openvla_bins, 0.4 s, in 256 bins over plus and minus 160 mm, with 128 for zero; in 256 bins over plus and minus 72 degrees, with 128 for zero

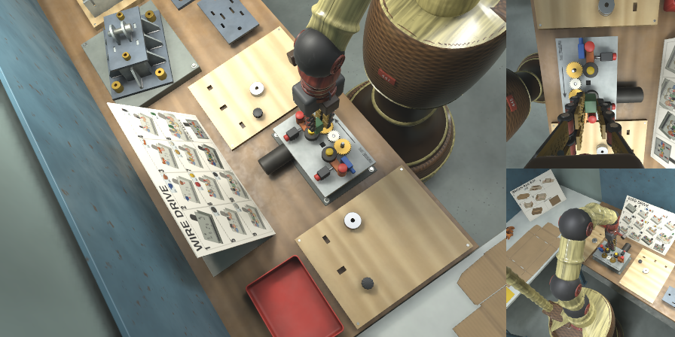R 147 -108 906, 14 30 94, -82 57 -5, 19. Camera 1007, -15 -31 -94

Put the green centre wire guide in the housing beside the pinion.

140 146 165 128 128 128 19
